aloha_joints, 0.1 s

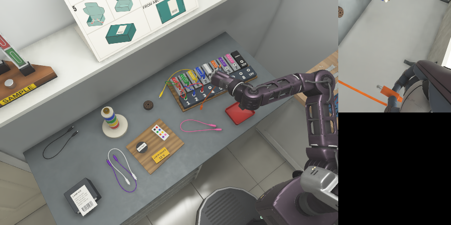R joints 113 38 -92 114 40 -78 6, 583 -109 440, 72 -58 -37, 63 78 0, 0, tips 15 29 90, 16 47 92, 5 37 53, -8 36 47, -18 35 43. Torso joints 790. Base. Camera 230 361 1261, 35 -23 -91, -58 -81 -2
[1.981, 0.665, -1.614, 1.989, 0.703, -1.357, 0.102, 0.00, 0.015, 0.029, 0.090, 0.016, 0.047, 0.092, 0.005, 0.037, 0.053, -0.008, 0.036, 0.047, -0.018, 0.035, 0.043, 0.790, 0.000, 0.000, 0.000]

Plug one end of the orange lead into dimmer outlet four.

[1.983, 0.677, -1.612, 2.000, 0.704, -1.357, 0.102, 0.00, 0.018, 0.053, 0.073, 0.021, 0.024, 0.072, 0.005, 0.037, 0.053, -0.009, 0.036, 0.048, -0.018, 0.035, 0.043, 0.790, -0.007, -0.015, 0.025]
